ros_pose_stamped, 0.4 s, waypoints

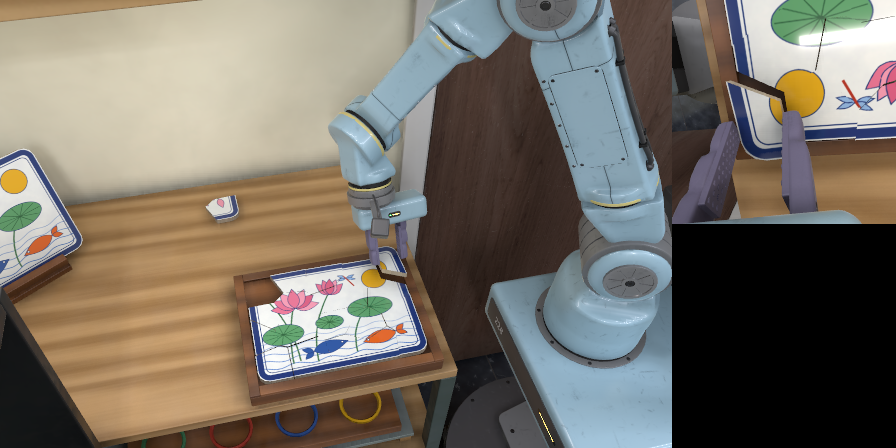R 376 -120 911, -4 40 -91, 100 10 0, 33. Base. Camera 568 486 1648, -14 -67 -73, -98 21 -1
pose: {position: {x: 0.3765, y: -0.1196, z: 0.9115}, orientation: {x: -0.657, y: -0.724, z: -0.141, w: 0.153}}
gripper: {position: 0.0330}
base: {forward: 0.0000, left: 0.0000, turn_left: 0.000}

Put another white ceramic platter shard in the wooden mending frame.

pose: {position: {x: 0.3743, y: -0.1195, z: 0.9078}, orientation: {x: -0.672, y: -0.710, z: -0.143, w: 0.152}}
gripper: {position: 0.0282}
base: {forward: 0.0000, left: 0.0005, turn_left: 0.000}
